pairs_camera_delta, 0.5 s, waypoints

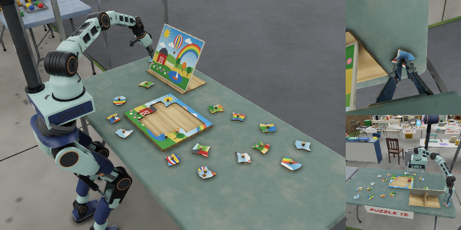R -129 -384 2181, 36 59 73, -58 -47 66, 12. Base. Camera 1019, -3 -80 -59

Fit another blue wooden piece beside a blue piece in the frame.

position x=-22 y=-87 z=-86 rotation rx=+0.1 ry=+0.0 rz=-0.1 grip=-12 | base forward=+0 left=+0 turn_left=+0.0
